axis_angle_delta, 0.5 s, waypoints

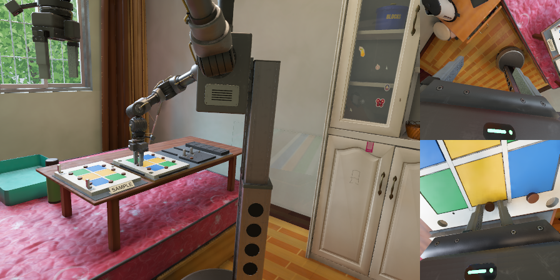R 472 -295 827, 0 0 -100, -81 59 0, 32. L 420 507 1311, 0 0 -100, 0 -100 0, 110. Base. Camera 45 1178 1337, 3 -97 -24, -100 -4 5

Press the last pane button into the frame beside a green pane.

right position: -0.4 -0.3 2.3; rotation: 0.44 0.88 -0.18 0.1
left position: 0.1 -0.1 0.0
base: 0.0 0.0 0.0
